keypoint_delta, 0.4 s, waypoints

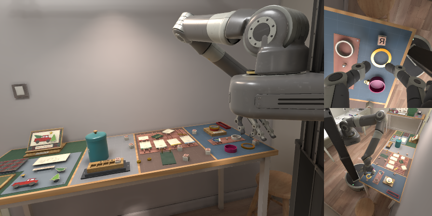R 429 354 900, 2 100 0, 36 -1 -93, 33, tips 0 -29 176, 30 124 157, 0 27 178, -30 125 157. Base. Camera 433, -1 21 98, 100 7 0

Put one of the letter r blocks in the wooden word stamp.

R554522513498500503494500493t500500500i500499501m500499500r500500500 B500500500
